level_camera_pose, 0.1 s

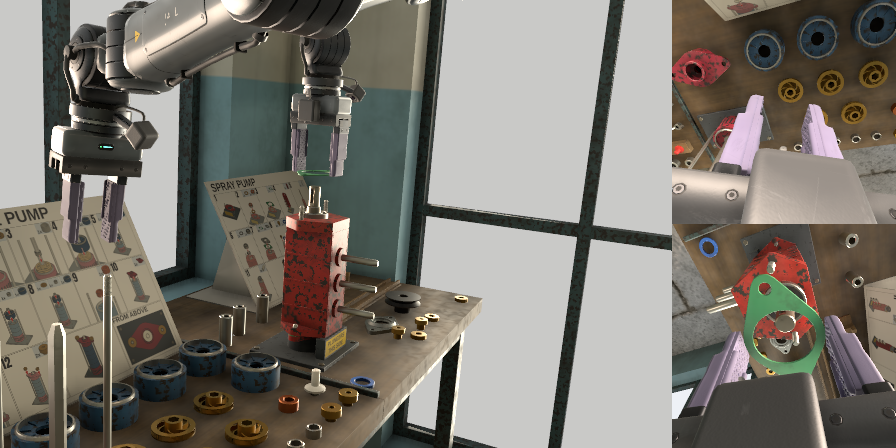R -26 115 1136, 0 100 0, -84 0 54, 69. L -291 176 783, -9 100 -1, 76 7 64, 36. Base. Camera 452, 1 18 98, 100 -7 0
R494529534500600500416500554069 L427544446491600499576507564036 B500500500

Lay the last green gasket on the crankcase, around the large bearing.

R494532534500600500416500554064
